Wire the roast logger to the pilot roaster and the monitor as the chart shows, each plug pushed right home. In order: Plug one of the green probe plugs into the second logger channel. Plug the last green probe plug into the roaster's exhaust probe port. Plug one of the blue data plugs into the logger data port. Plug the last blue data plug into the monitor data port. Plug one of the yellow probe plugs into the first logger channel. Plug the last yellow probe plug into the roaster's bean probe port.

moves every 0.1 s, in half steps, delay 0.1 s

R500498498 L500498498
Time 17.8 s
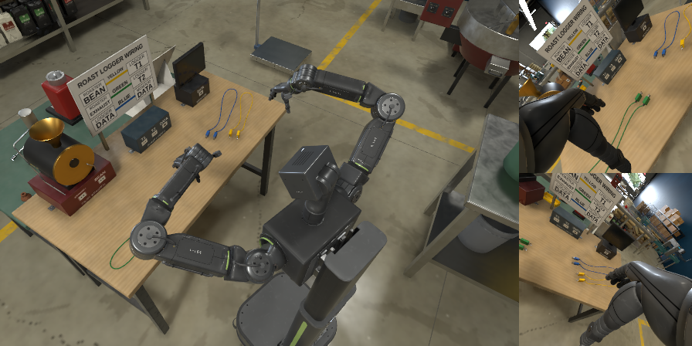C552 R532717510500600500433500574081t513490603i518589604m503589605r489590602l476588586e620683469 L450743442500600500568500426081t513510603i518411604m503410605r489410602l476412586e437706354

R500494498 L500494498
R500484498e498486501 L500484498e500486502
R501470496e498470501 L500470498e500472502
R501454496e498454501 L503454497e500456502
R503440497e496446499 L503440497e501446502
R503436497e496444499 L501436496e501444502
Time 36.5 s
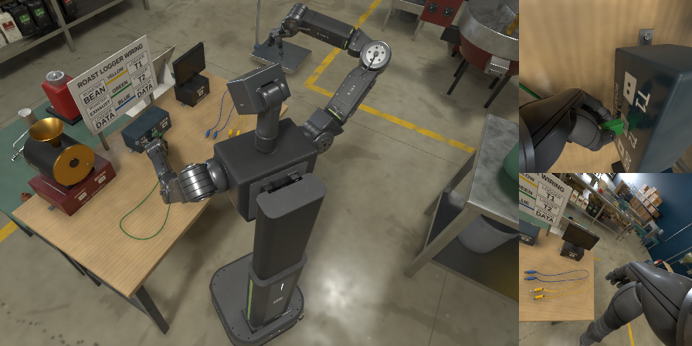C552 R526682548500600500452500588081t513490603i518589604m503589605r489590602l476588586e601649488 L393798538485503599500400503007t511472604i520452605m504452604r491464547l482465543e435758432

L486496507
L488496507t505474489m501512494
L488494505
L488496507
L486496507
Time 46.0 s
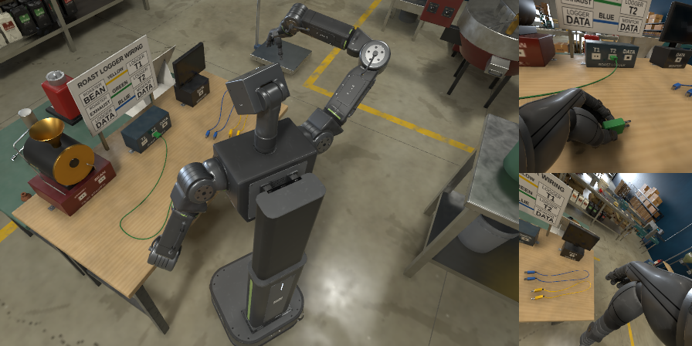C552 R526682548500600500452500588081t513490603i518589604m503589605r489590602l476588586e601649488 L440806483532569565590500456010t512473606i520450606m505450606r492466555l482467550e436763370

Lt503476491i498509496m499511495
Li498510496m499511495r500500497
Ll501500498
Lr500500498
Lr500500498l500500498
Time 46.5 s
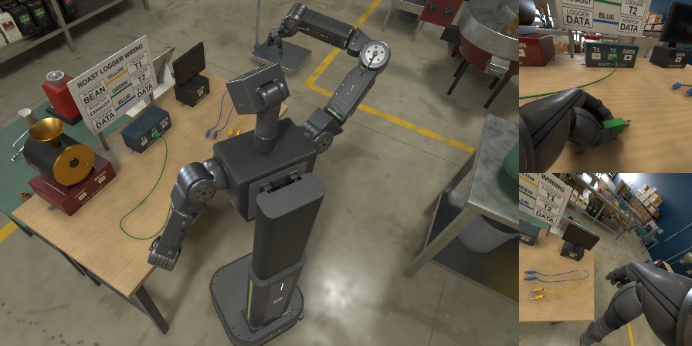C552 R526682548500600500452500588081t513490603i518589604m503589605r489590602l476588586e601649488 L440806483532569565590500456008t512471605i520451605m505451605r492467551l483467546e436763370

hold
Lr500500498l500500498
hold
Lt502477491r500500498l500499498
hold
Le515506497
Lr500499499l500499499e545516492
Le572524490
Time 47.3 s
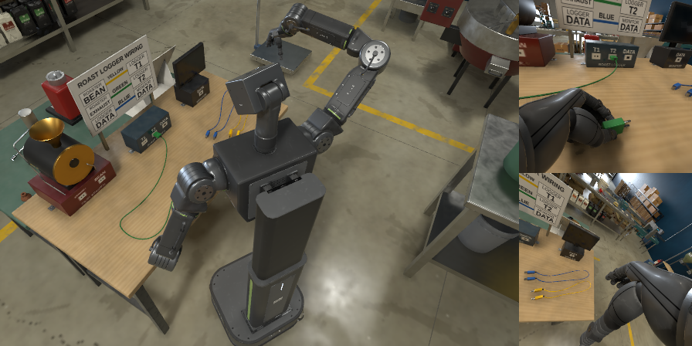C552 R526682548500600500452500588081t513490603i518589604m503589605r489590602l476588586e601649488 L440806483532569564590500456008t512471605i520451605m505451606r492466549l482466544e438764370

Le588526492
L500496498e581522497
L500486498r500499499e552512498
L499470496
L491450494500496498500
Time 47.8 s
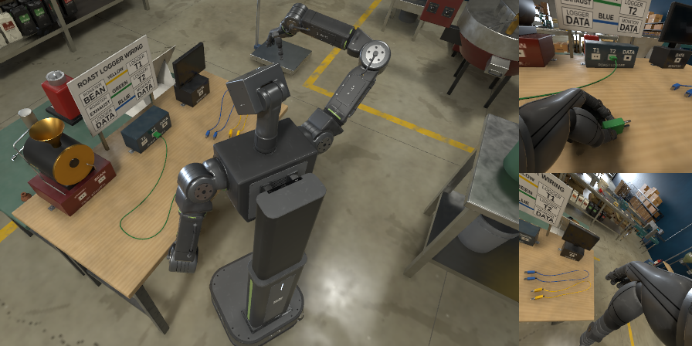C552 R526682548500600500452500588081t513490603i518589604m503589605r489590602l476588586e601649488 L440804483532569564590500456008t512471605i520451605m505451606r492465548l482465543e451768369

L480434489504492493500
L465428481506488483500
L449430471508482473500r499499499
L436440466510478467500
L427454462511474463500e467474467
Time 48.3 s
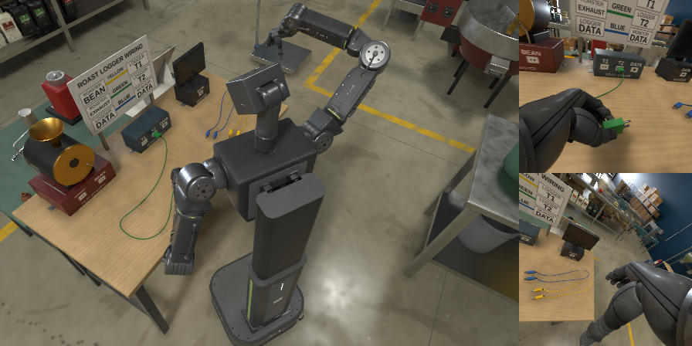C552 R526682548500600500452500588081t513490603i518589604m503589605r489590602l476588586e601649488 L433790479534563570593490464008t512471605i520451605m505451606r491464547l482465543e446765364

L423472459511472462500e471474466
L421486459514472460500e477474468
L421496459514472460500e483476469
L421500459513472462500e484476473
L423502459511470462500e485478476
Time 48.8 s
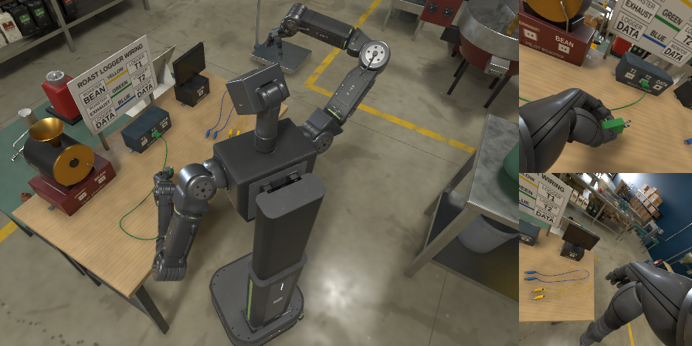C552 R526682548500600500452500588081t513490603i518589604m503589605r489590602l476588586e601649488 L416786471535546582592465481008t512471605i520451605m505451606r491464547l482465543e441759357

L423502459511470462500
L425502460511470462500
L425502460511472462500
L425502460511472462500
L425502460511472462500
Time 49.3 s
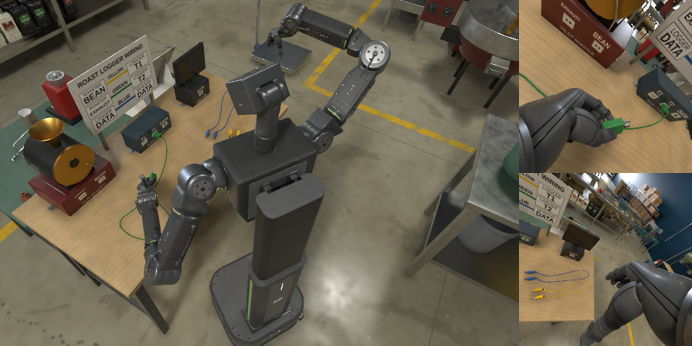C552 R526682548500600500452500588081t513490603i518589604m503589605r489590602l476588586e601649489 L400786463527529592581441495008t512471605i520451605m505451606r491464547l482465543e437754353

L425500462511472462500
L425502462511472462500
L425502462511472462500e471476491
L425500460511470462500
L425500460511470462500
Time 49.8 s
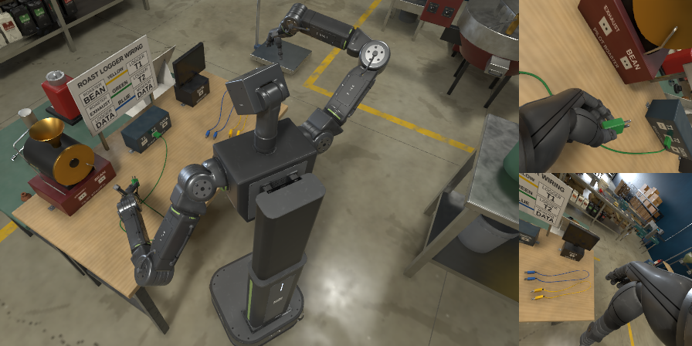C552 R526682548500600500452500588081t513490603i518589604m503589605r489590602l476588586e601649489 L383786455514515598560420504008t512471605i520451605m505451606r491464547l482465543e432750351

L425498460511470462500
L427498462513472462500
L427498462513472462500
L427500462511472462500
L427504462512472460500
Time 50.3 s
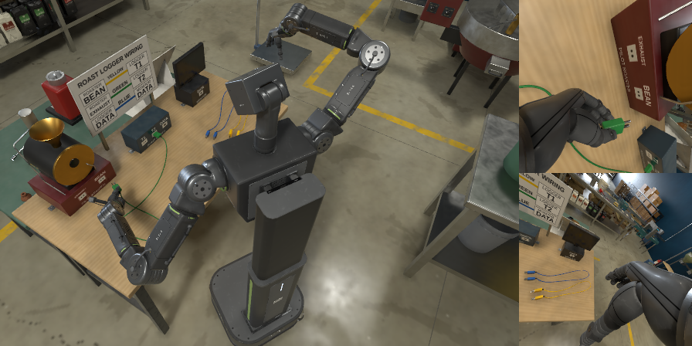C552 R526682548500600500452500588081t513490603i518589604m503589605r489590602l476588586e601649488 L367786447496505600534406506008t512471605i520451605m505451606r491464547l482465543e428748352

L427514462512472460500
L428524464511472462500
L430534467510474465500
L434540476509476469500
L441542488505482479500
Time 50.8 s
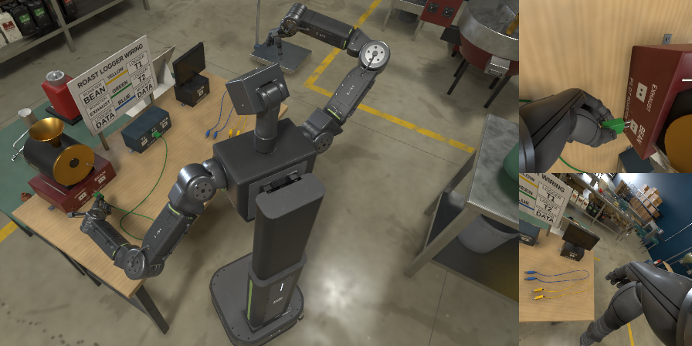C552 R526682548500600500452500588081t513490603i518589604m503589605r489590602l476588586e601649488 L351791440478500598506400502008t512471605i520451605m505451606r491464547l482465543e424750358

L451540499503488486500
L466530506
L480520508
hold
L498502501
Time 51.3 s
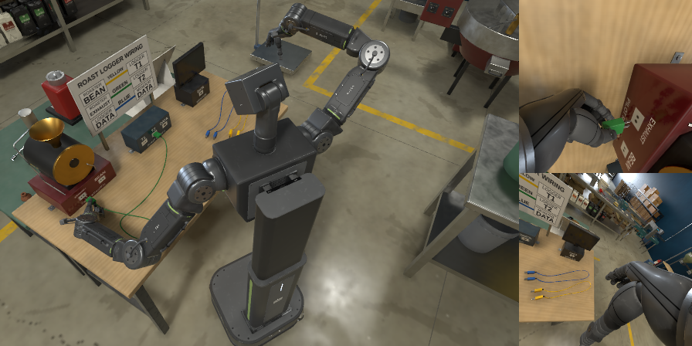C552 R525682548500600500452500588081t513490603i518589604m503589605r489590602l476588586e601649488 L343797441473500596500400500008t512471605i520451605m505451606r491464547l482465543e420752367

hold
hold
hold
L496500499500504500500
L489500502500506500500
L483500502500508500500
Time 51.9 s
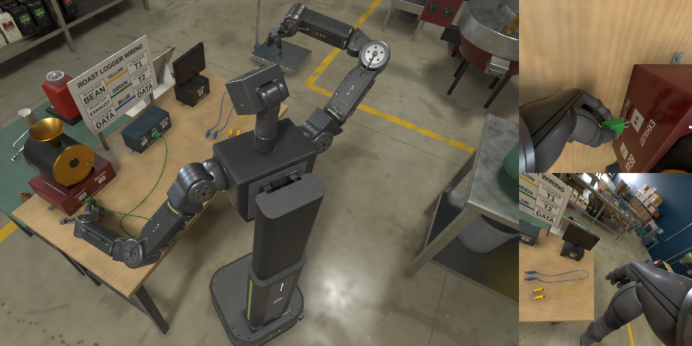C552 R526682548500600500452500588081t513490603i518589604m503589605r489590602l476588586e601649488 L342798441474500597500400500008t512471605i520451605m505451606r491464547l482465543e419752368

L482498506
L484498506500504500500
L486498507
L488498507
L490498506
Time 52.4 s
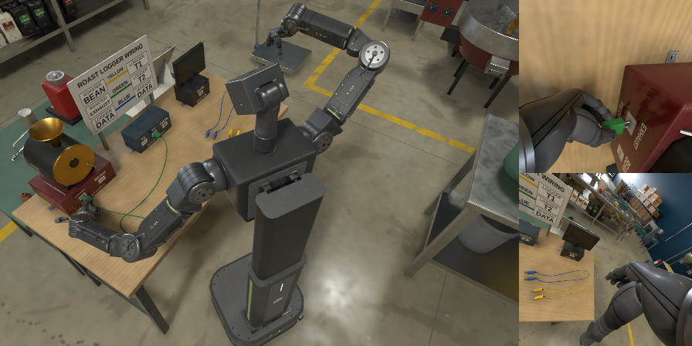C552 R525682548500600500452500588081t513490603i518589604m503589605r489590602l476588586e601649488 L339798443477500597500400500008t512471605i520451605m505451606r491464547l482465543e416751373

hold
hold
hold
L498498501t505474489i498511496m499513494
L495496503t505470486i497514495m499515493
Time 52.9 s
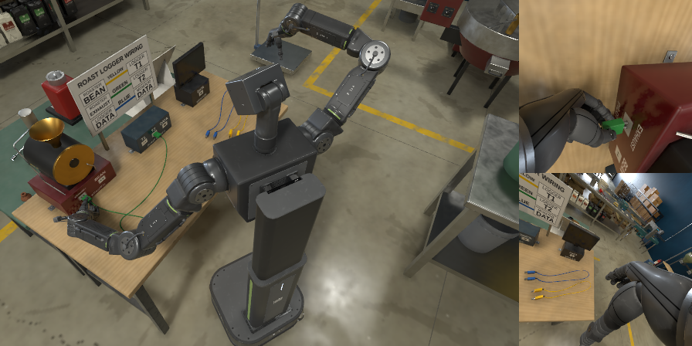C552 R526682548500600500452500588081t513490603i518589604m503589605r489590602l476588586e601649488 L338798443477500597500400500008t511471605i520451605m505450606r491464547l482465543e415751374

L493496504t506469485m499516492
L490494508
L490494508i498514494
L490494508
L488496507
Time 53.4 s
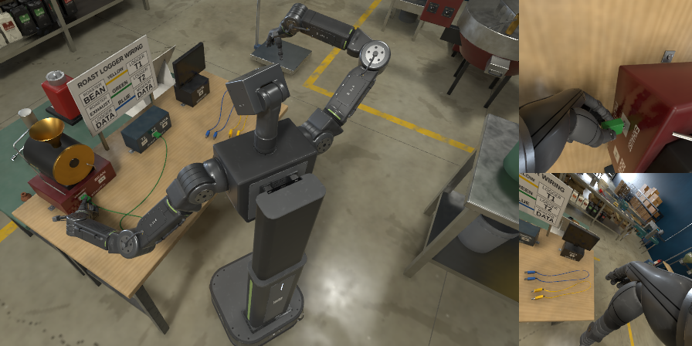C552 R526682548500600500452500588081t513490603i518589604m503589605r489590602l476588586e601649489 L337798444478500597500400500007t511470605i519451605m504451606r491464547l482465543e414751376

L487500509
L487498509
L489496510
L490496508
L487496509
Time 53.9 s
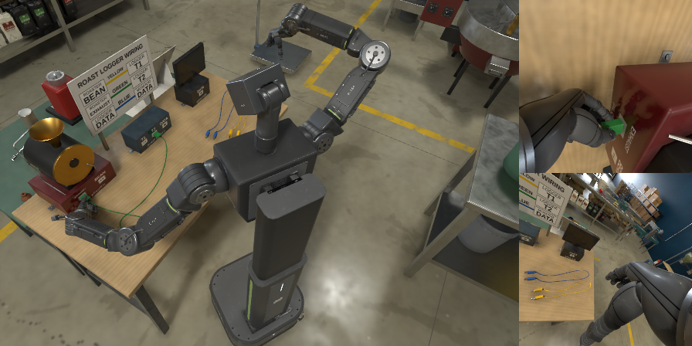C552 R526682548500600500452500588081t513490603i518589604m503589605r489590602l476588586e601649489 L336798445478501597500400501007t511470605i519451605m504451606r491464547l482465543e413751377

hold
hold
hold
L495496505
L501496502
L506496499t506469485
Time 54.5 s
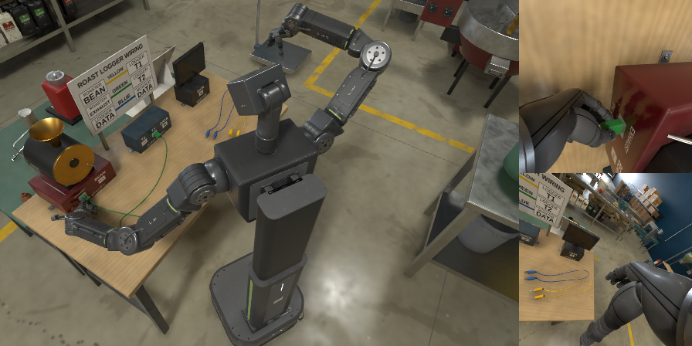C552 R526682548500600500452500588081t513490603i518589604m503589605r489590602l476588586e601649489 L336798445478501597500400501007t511470605i519451605m504451606r491464547l482465543e413751377

L511496496
L509496496
hold
hold
hold
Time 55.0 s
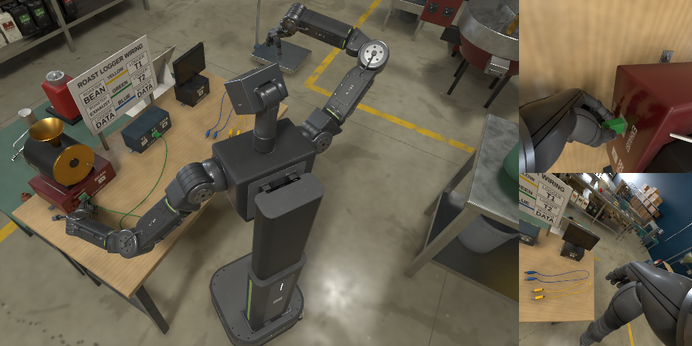C552 R525682548500600500452500588081t513490603i518589604m503589605r489590602l476588586e601649488 L336798444477500597500400500007t512470605i519451605m505451606r491464547l482465543e415751375

L504496499t503469485
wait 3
Lt501481493i499509497m500510496
Lt500497499i500502499m500502499
Lt500501500i500499500m500499500
Lt500501500i499499500m499499500
Lt500502500i499498500m500498500
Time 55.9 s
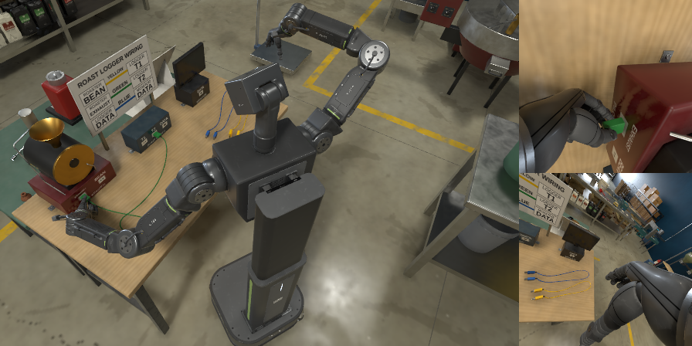C552 R525682548500600500452500588081t513490603i518589604m503589605r489590602l476588586e601649488 L337797444477500597500400500011t512472605i520449606m505449606r491464547l482465543e415751375

Lt500502500i500498500
Lt500507499i500493499m500493499r500501502l500500501
Lt500509500i500491500m500492499r500501503l501502503
Lt500507499i500494500m500494499r501503504l500502504
Li500498500r500501505l500501502
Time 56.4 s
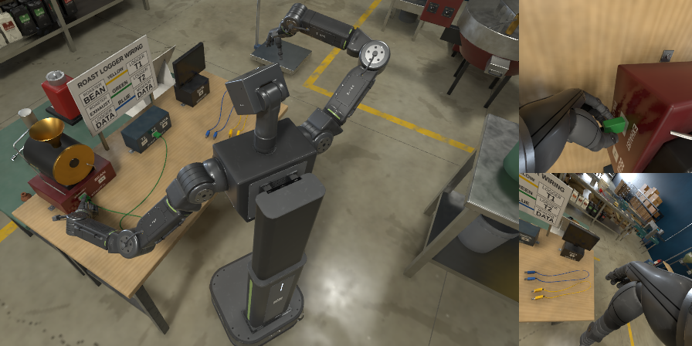C552 R526682548500600500452500588081t513490603i518589604m503589605r489590602l476588586e601649488 L337797444477500597500400500026t512479605i519441605m505441606r491465549l482466545e415751375

Ll500500501
Lt501500500r500499503l501500501
L503498495r500500502
L507498487r500500502l500500501
L512496474l500500501
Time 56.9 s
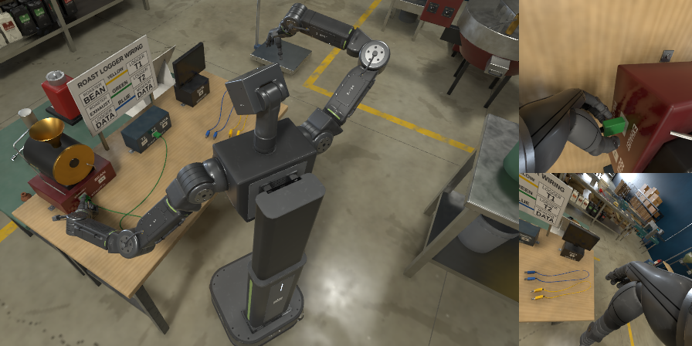C552 R525682548500600500452500588081t513490603i518589604m503589605r489590602l476588586e601649488 L337797444477500597500400500028t513481604i519440605m505440605r492466554l482467547e415751374

L518490459l500500501
L521478447l500500501
L524458442l500500501
L531440440t500505500i501495500m500495500l500500502
L541426442t500510500i501490500m500490500
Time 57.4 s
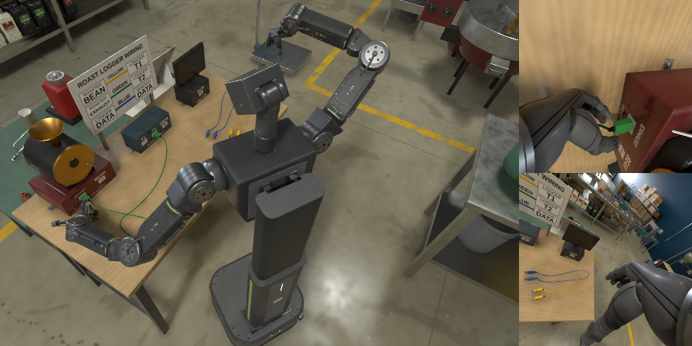C552 R525682548500600500452500588081t513490603i518589604m503589605r489590602l476588586e601649488 L340793435477501597500400501028t513481604i519440605m505440605r492466555l482467549e419749363

L553418443t500515500i500485500m500485500
L567414444t500514500i500486500m500487500
L577416446i500491500m500491500
L582420448
L577428455
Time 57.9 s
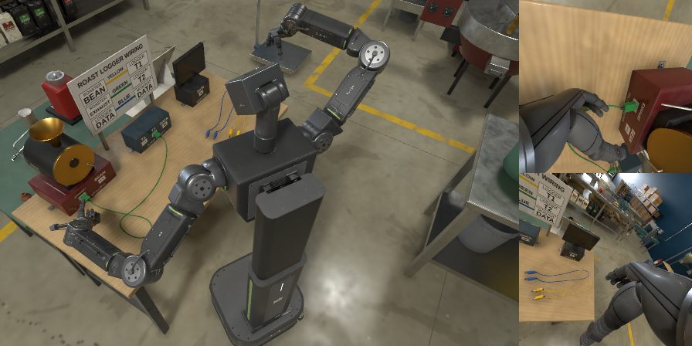C552 R525682548500600500452500588081t513490603i518589604m503589605r489590602l476588586e601649488 L353777423477501597500400501062t513498605i520423605m505423605r492466555l482467550e431742344

L560444463
L541462475
L522480487
hold
hold
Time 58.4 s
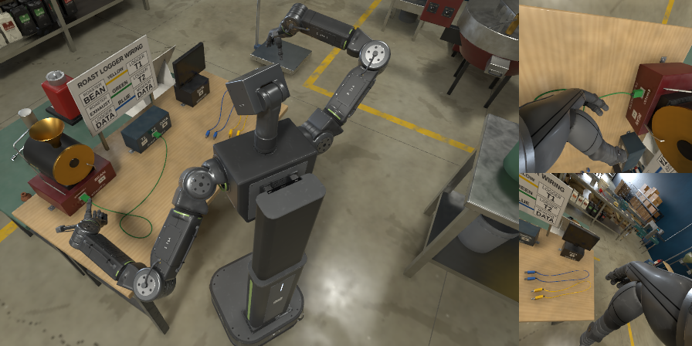C552 R526682548500600500452500588081t513490603i518589604m503589605r489590602l476588586e601649489 L363767417477501597500400501064t513499604i520423605m505422605r492466555l482467550e439739337

hold
hold
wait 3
L504500501
hold
hold
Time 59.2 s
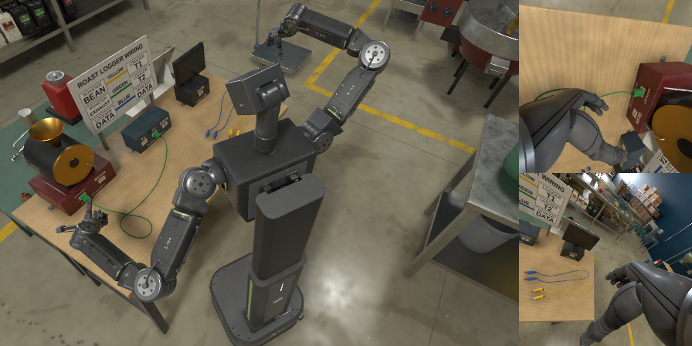C552 R526682548500600500452500588081t513490603i518589604m503589605r489590602l476588586e601649489 L363767417477500597500400500064t513499604i520423605m505422605r492466555l482467550e439740337

L502498499
hold
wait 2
R501500496496504507500
R500498490489510522500e515510495
R500496484475520543500e529520490
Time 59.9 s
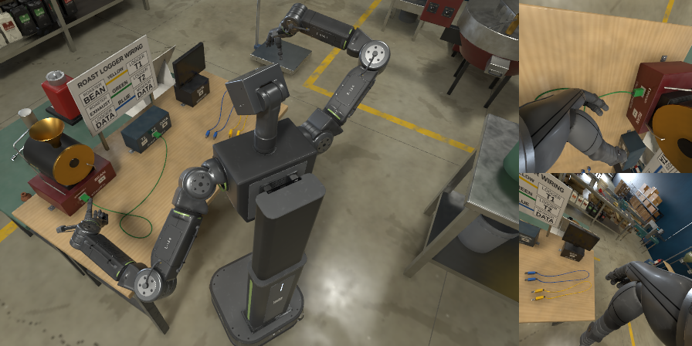C552 R525682548496600498453500589081t513490603i518589604m503589605r489590602l476588586e602649488 L363767417477500597500400500064t513499604i520423605m505422605r492466555l482467550e439740337

R498490475460530564500e544532486
R495478470444540587500e556546482
R489462467425548608500e564560482
R490440471404554625500e568576483
R494418480382556641500e569594488
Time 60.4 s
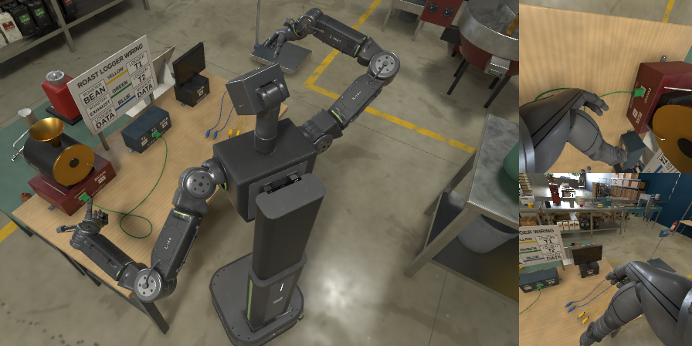C552 R521676541434569470476518595081t513490603i518589604m503590605r489590602l476588586e613659485 L363767417477500597500400500064t513499604i520423605m505422605r492466555l482467550e439740337

R507400496357554651500e563612496
R523394516333544658500e552628506
R536402539310528660500e535636519
R540428563289508659500
R528468581275486652500
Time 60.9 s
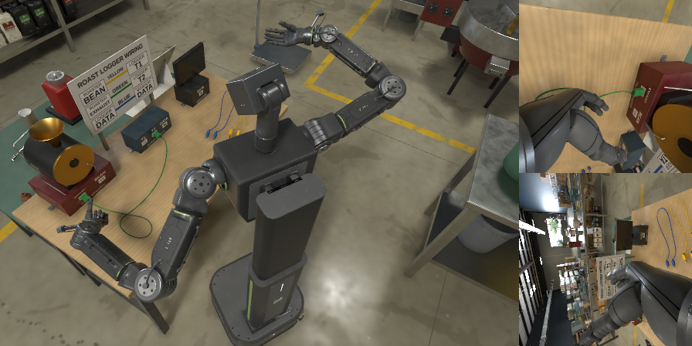C552 R525651546422438497442571540081t513490603i518589604m503590605r489590602l476588586e623684486 L363767417477500597500400500064t513499604i520423605m505422605r492466555l482467550e439740337

R496516585265462641500e466638566
R452562581257442629500e441624576
R398596558255426614500
R350622518256416594500
R316674485256422567500
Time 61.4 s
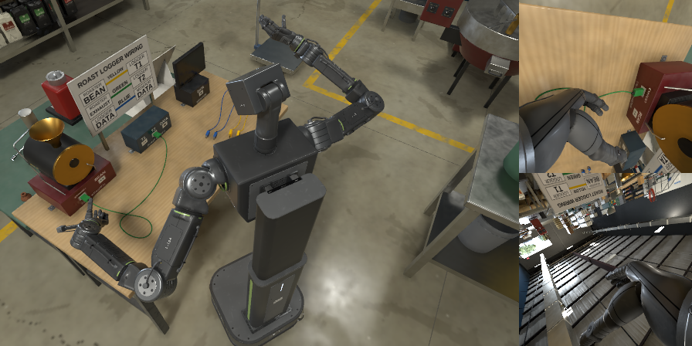C552 R515664564458476587420465452081t513490603i518589604m503590605r489590602l476588586e611710502 L363767417477500597500400500064t513499604i520423605m505422605r492466555l482467550e439740337

R317766465257444526500e404570557
R351850444270466482500e422564535
R400880410294480451500e441558517
R450850375322488437500e453554507 L502498499
R485788357353492436500e460548503
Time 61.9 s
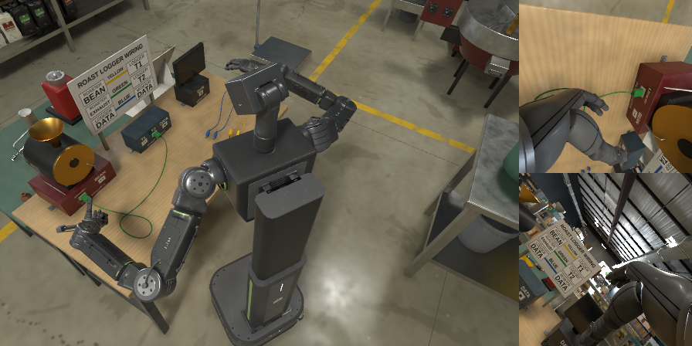C552 R485734549447584515422445530081t513490603i518589604m503590605r489590602l476588586e595724509 L363767417477500597500400500064t513499604i520423605m505422605r492466555l482467550e439739337

R505716359384496442500e467538500
R514650382415496451500e473528500
R514594415445498464500
R511550453470498480500
R507520481488498491500
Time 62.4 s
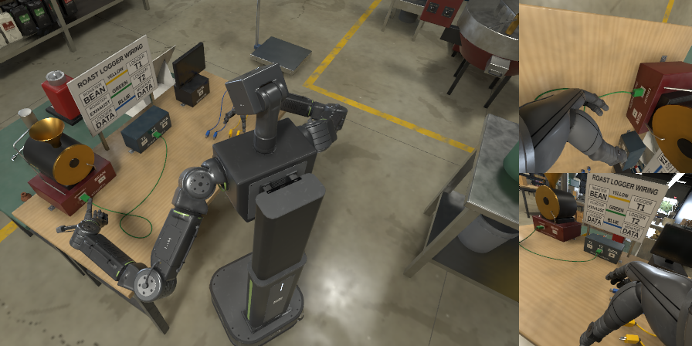C552 R487766525476588459412498547081t513490603i518589604m503590605r489590602l476588586e590731509 L363767417477500597500400500064t513499604i520423605m505422605r492466555l482467550e439739337

R503504495
hold
R502498500500500500500
hold
B501500500
R502498499 B507496505
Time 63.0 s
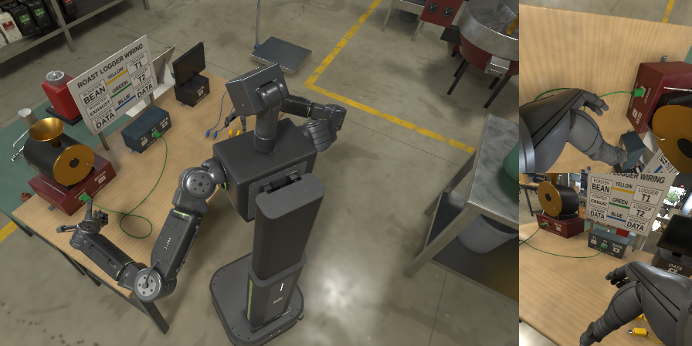C552 R488767524478587457411500546081t513490603i518589604m503590605r489590602l476588586e589731509 L363767417477500597500400500064t513499604i520423605m505422605r492466555l482467550e439739338

B518489514
B531482524
B541476532
B549472538
B554469542
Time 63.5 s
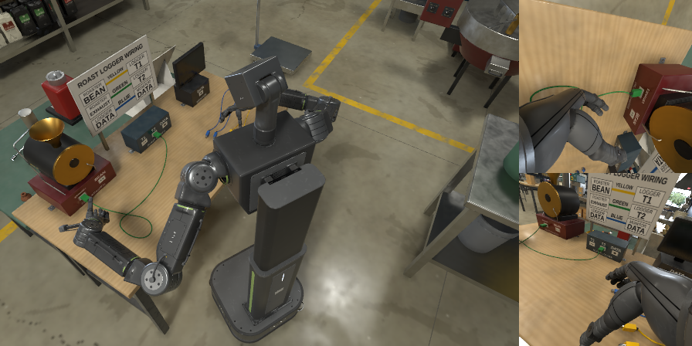C552 R480767536481588456408500539081t513490603i518589604m503590605r489590602l476588586e580731534 L363767421470500595500400500064t513499604i520423605m505422605r492466555l482467550e445739349

B557468544
B555469543
B551472540
B543475534
B534480527
